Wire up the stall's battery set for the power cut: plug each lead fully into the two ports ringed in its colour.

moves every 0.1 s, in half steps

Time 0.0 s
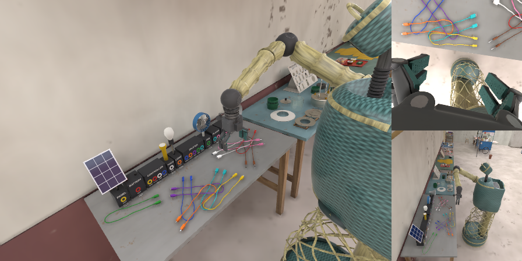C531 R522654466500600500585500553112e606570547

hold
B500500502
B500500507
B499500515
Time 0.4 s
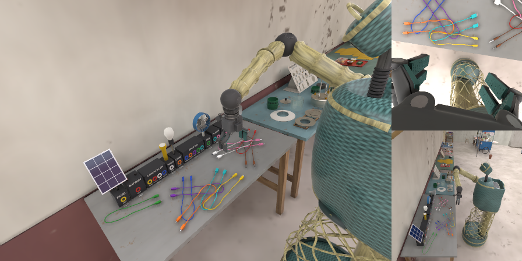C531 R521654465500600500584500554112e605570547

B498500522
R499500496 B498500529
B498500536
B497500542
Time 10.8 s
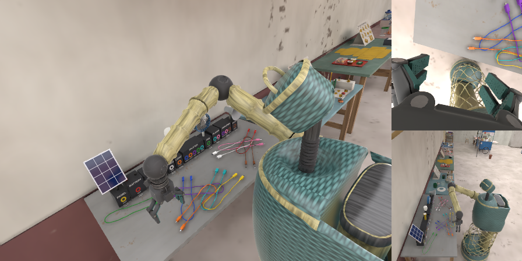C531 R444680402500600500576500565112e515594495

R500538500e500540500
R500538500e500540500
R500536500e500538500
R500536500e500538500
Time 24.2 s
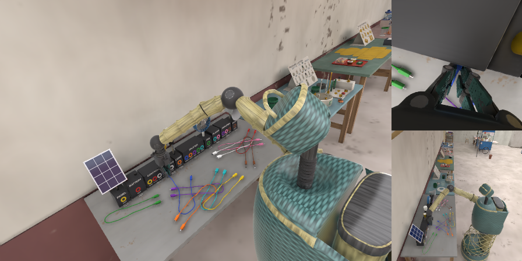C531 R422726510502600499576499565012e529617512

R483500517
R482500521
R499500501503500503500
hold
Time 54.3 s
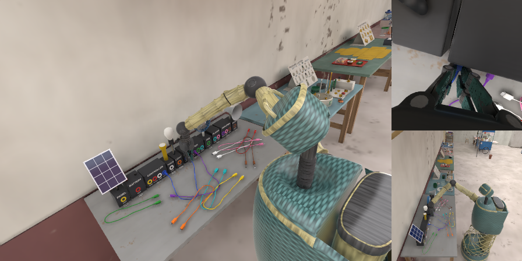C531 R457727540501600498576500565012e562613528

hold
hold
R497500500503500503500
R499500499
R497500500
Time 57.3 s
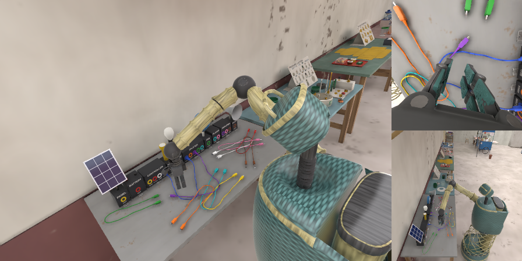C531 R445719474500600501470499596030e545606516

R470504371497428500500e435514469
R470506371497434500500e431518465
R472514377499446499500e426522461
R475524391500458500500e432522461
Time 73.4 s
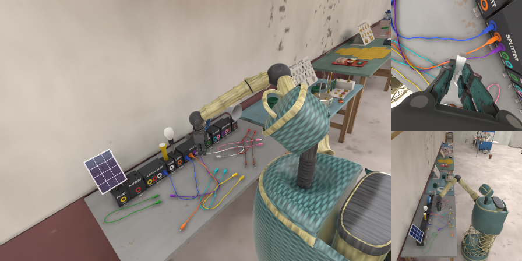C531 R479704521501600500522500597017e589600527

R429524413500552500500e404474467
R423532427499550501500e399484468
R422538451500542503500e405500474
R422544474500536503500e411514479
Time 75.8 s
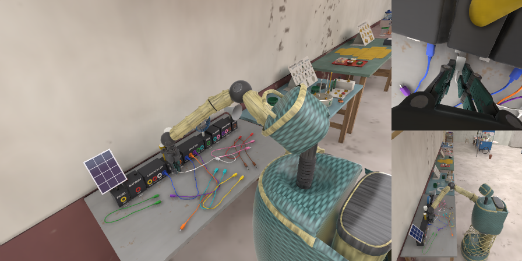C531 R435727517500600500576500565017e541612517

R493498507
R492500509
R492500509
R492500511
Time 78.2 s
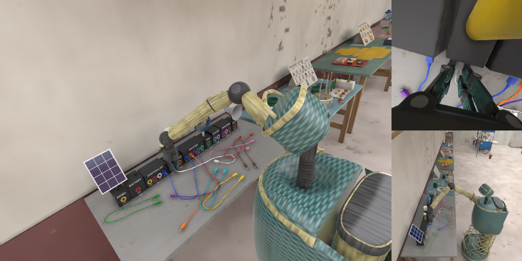C531 R433727520501600500576500565017e539613516

hold
hold
hold
hold
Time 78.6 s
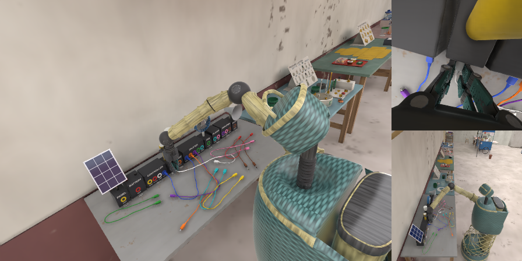C531 R433727520501600500576500565017e539613516

hold
hold
hold
hold
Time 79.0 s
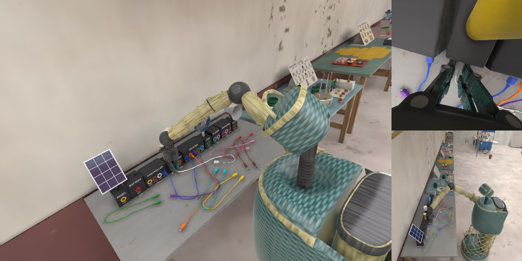C531 R433727520501600500576500565017e539613516

hold
hold
hold
hold
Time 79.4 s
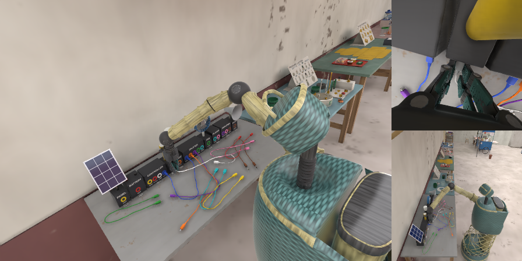C531 R433727520501600500576500565017e539613516

hold
hold
hold
hold
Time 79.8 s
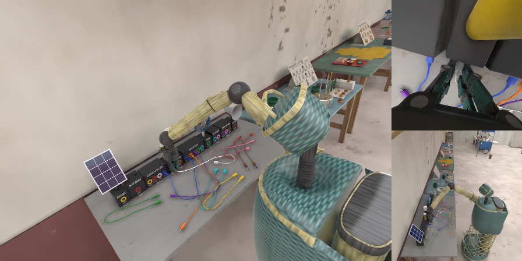C531 R433727520501600500576500565017e539613516

hold
hold
R500500500
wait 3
R500500500500500500512
hold
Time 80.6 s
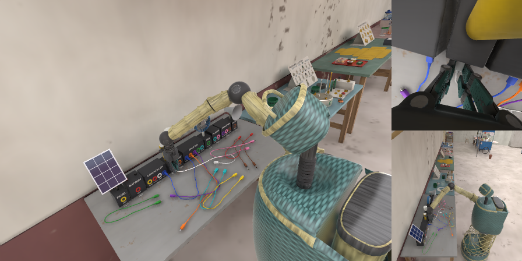C531 R433727520500600500576500565023e539613516

hold
hold
R500498497
R503484494
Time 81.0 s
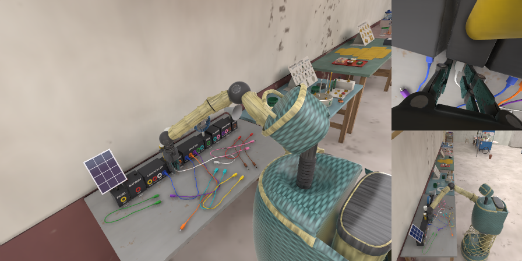C531 R433727519501600500576500565029e539613516

R506466489500502500500
R498460476500514500500
R486464460500528500500
R469480446500546500500e467474462
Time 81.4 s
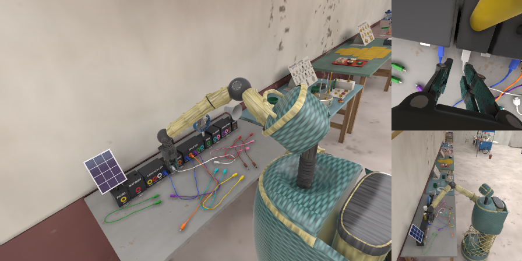C531 R431719513500600500585500552029e539607513

R456492442500564500500e452478452
R454500444500574500500e445480445
R459498448501574501500e447478442
R462498451501576501500e450480442
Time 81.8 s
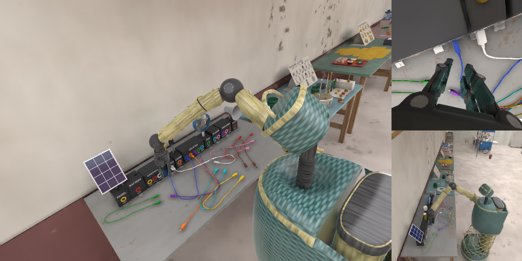C531 R422719501500600500600500500029e528602501

R463500455500576500500e452482441
R463500455500574500500e452484438
R462502454501574501500e453486437
R462504451501574501500e452490435
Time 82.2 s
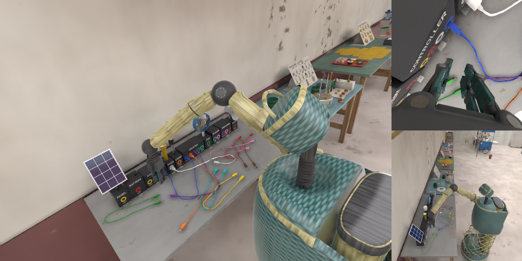C531 R415719492500600500587500451029e517598487

R462506451500574500500e452494432
R456512448500574500500e449502430
R452520441501572501500e446510427
R459520448501554501500
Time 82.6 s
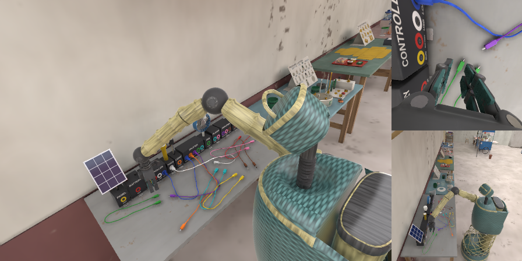C531 R404722478500600500543500410029e506599471

R470518462500532500500
R484510482500514500500
R496504493
hold
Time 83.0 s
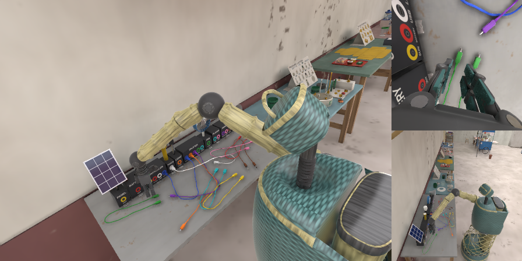C531 R401724474501600500534500406029e501601465

hold
R501512501
R501526501
R501540501
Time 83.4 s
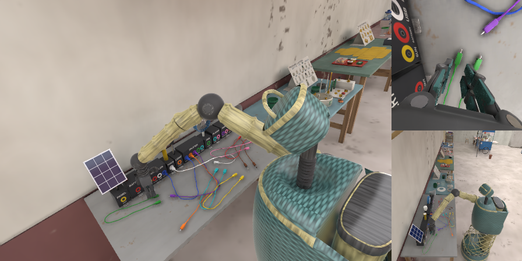C531 R401728475500600500534500406029e500602466

R500544503500502500500
R501538501e492522509
R500526500
R500512500
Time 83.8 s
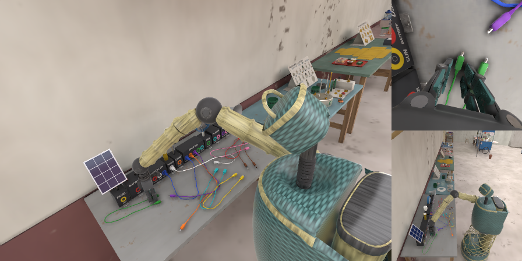C531 R401736475501600500533500406029e498607467

hold
hold
R500500500501500501471
hold
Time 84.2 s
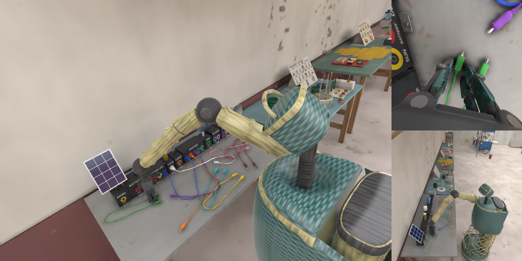C531 R401736475500600500533500406021e498607466

R500498500
hold
R501498501
R500488500
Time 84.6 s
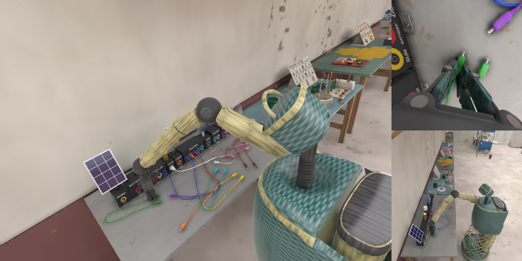C531 R401735475500600500533500406012e498607466

R500476500
R501464499
R501460499
R500472500
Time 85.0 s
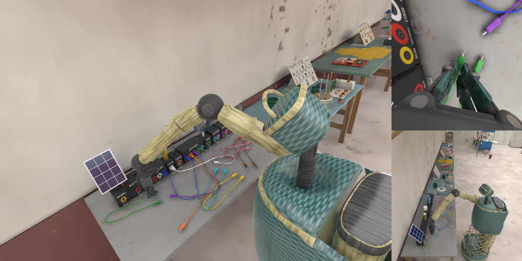C531 R401728475500600501533501406012e500603465

R500490500499500499500
hold
hold
hold
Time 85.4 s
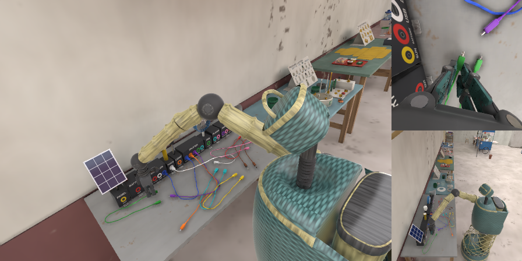C531 R401728475500600500533500406012e500602466

R511484506500496500500
R526464514500490500500e533468518
R544436524499482501500e554448531
R562420531500474500500e569436535
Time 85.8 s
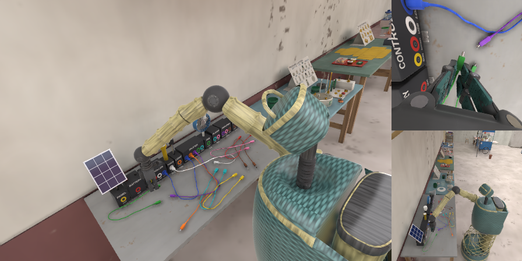C531 R408718479499600500543500410012e507596469

R577414536500466500500
R585420539499458499500
R596432542499454499500e601444555
R605446542500450497500e606454560
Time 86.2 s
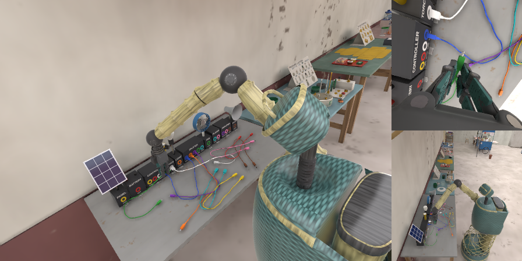C531 R425703487499600500566501425012e527581479

R613462539500446497500e609464563
R618478540500444497500e609474563
R620492540500442497500e612486566
R620500540500440497500e614496564
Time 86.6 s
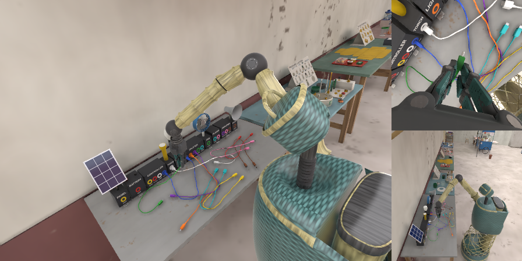C531 R453697497499600501593501464012e552574493

R618506543499440499500e614506564
R618512549499440496500e615516566
R612520557500442497500e609528563
R605530564500442497500e606538563
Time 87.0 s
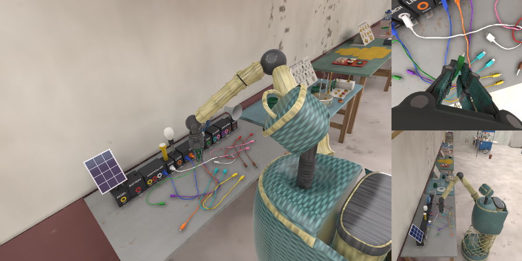C531 R478701508499600500600501508012e578577507

R592538572500446497500e594546562
R577546579500450497500e577552556
R550552583499456499500e551558551
R525554586500460500500e526560545
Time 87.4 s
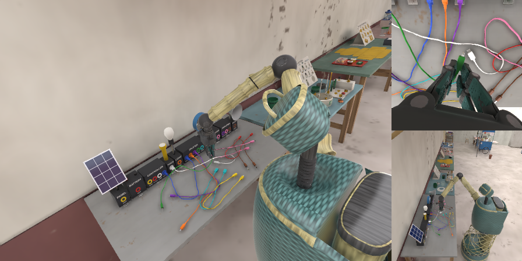C531 R493711526499600499590501544012e595589520

R496556592501464499500e497564542
R474556595503468500500e475566540
R458556591503474500500e458564534
R450550582501482501500e449558529
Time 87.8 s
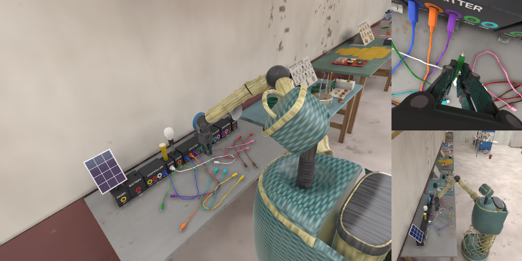C531 R487723546500600499578500563012e591604529

R456534558501490501500e455540517
R471520536e469524509
R487508516
R496502504
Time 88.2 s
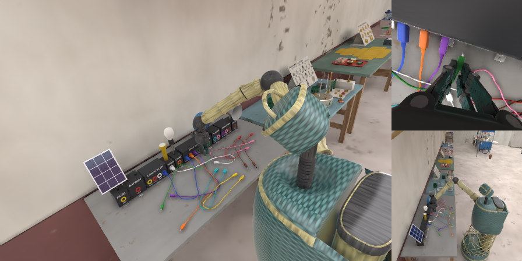C531 R482728553500600500576500565012e585610532

hold
hold
hold
R499498499
R497498497
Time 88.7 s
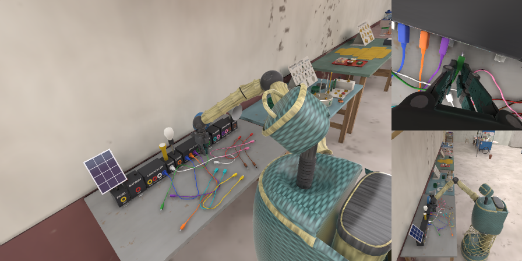C531 R482728554500600500576500565012e584610532

hold
hold
hold
R499498501
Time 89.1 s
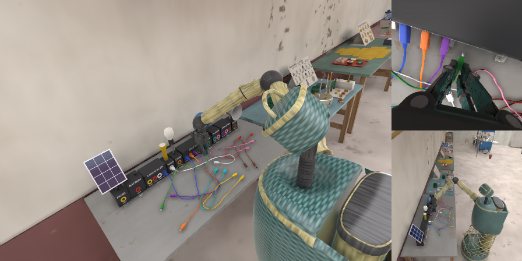C531 R482728553500600500576500565012e584610532

R496498504
R493500504
R492500506
R492500506
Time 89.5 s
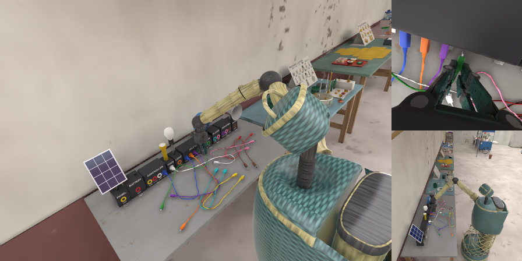C531 R480727555500600500576500565012e583611532

R493500507
R493500507
R493498507
R493498507
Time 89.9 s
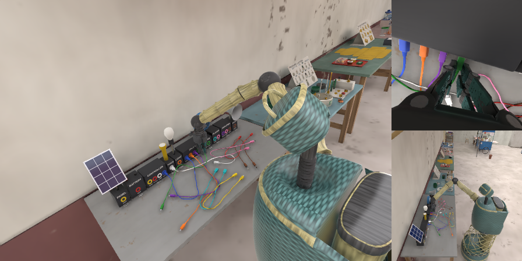C531 R479728556500600500576500565012e581611532

R493498507
R490498510
R489498511
R487498513
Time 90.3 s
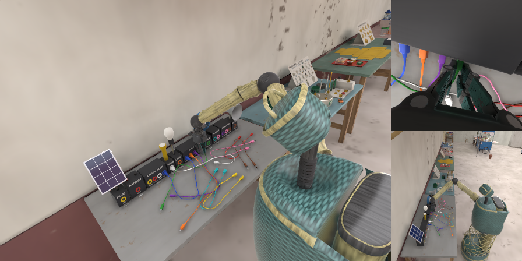C531 R478727557501600499576500565012e580612532

R486500514
R485500516
R485498516
R483498520
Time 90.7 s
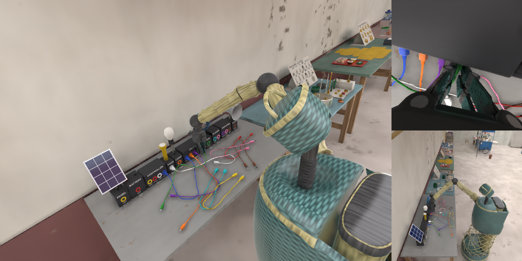C531 R478727558502600498576500565012e579613532

R497500500501500501500
hold
R497500500
hold
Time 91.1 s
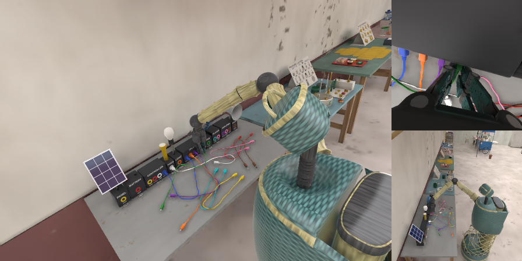C531 R478728558501600499576500565012e579612532

hold
hold
R497498500503500503500
R499498499
hold
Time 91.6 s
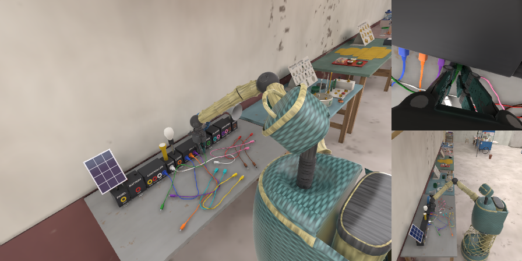C531 R478728558500600500576500564012e579611531

R497498500
hold
hold
R500500500500500500500
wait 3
R499500499500500500512
hold
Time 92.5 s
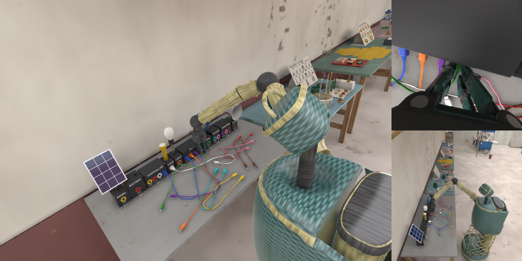C531 R478728558500600500576500564023e579611531

hold
hold
R503492497500500500507
R506474491
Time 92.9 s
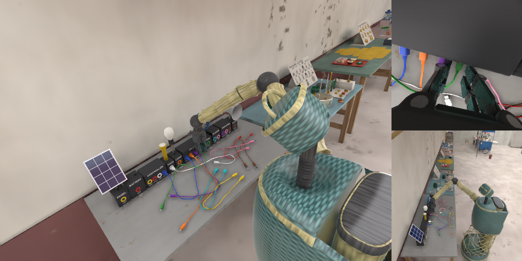C531 R478727557500600500576500564031e580611531

R501460479501496501500
R486458455501486501500
R467470431500472500500e486484489
R446486413499458499500e465496490
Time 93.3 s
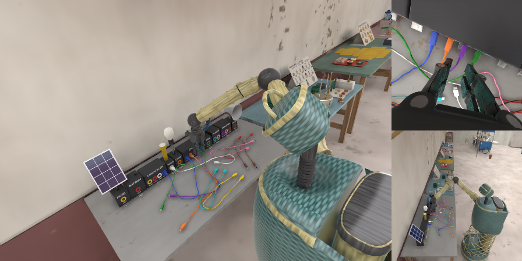C531 R473719546500600500565500576031e580606529

R434498404499444499500e448504490
R432500401500436500500e443508492
R433498403500430500500e443512492
R434498407500428500500e443514489
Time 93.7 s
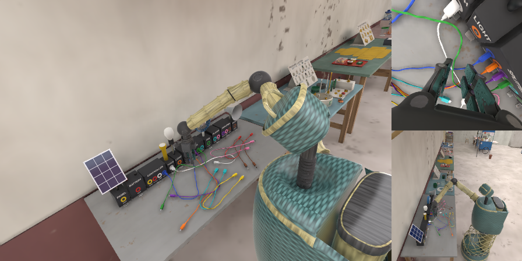C531 R459719524500600501521499598031e568607526

R437502410497428500500e445518490
R440500413497428500500e445518490
R443498415500428500500e445518488
R442498417500428500500e443522486
